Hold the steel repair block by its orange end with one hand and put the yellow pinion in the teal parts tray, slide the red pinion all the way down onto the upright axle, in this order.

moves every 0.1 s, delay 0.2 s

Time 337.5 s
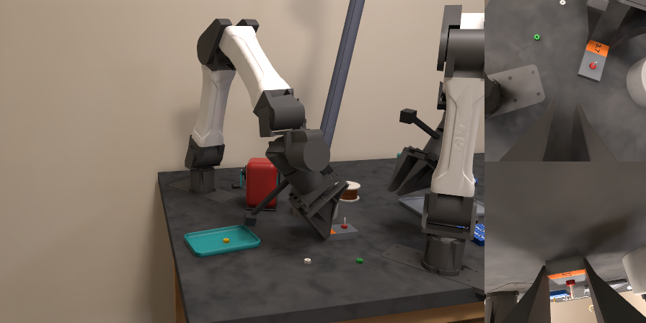C516 R544595462566573516471505595039 L577576468449584483463496593022

hold
R497495500
R492486497
R485476496499500500500
R479469495
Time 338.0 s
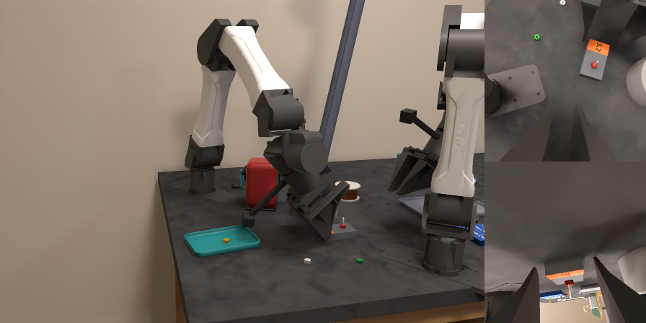C516 R543594462565574518469505595060 L577576468449584483463496593022

R477468495
R480471495
R486479497
R493488499
hold
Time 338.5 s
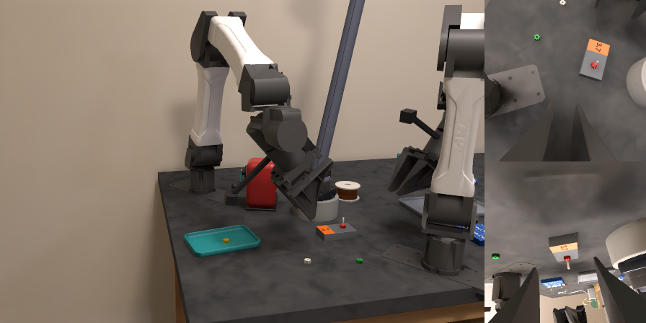C516 R534582459565574517469506595060 L577576468449584483463496593022

R500498500
hold
hold
hold
hold
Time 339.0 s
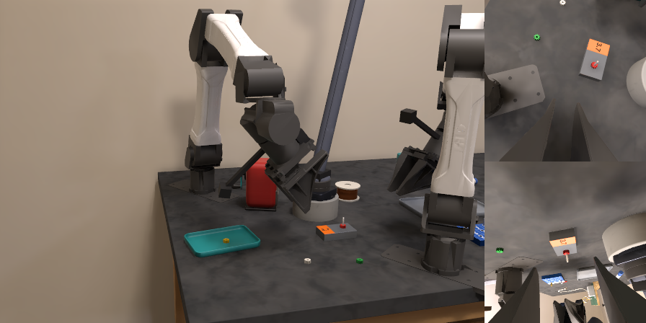C516 R532580459565574517469505595060 L577576468449584483463496593022

hold
hold
hold
hold
hold
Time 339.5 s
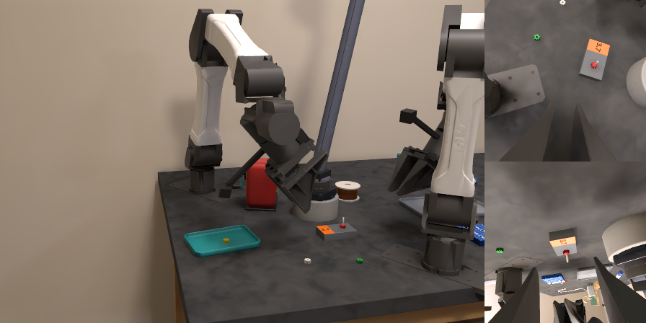C516 R532580459565574517469505595060 L577576468449584483463496593022

done
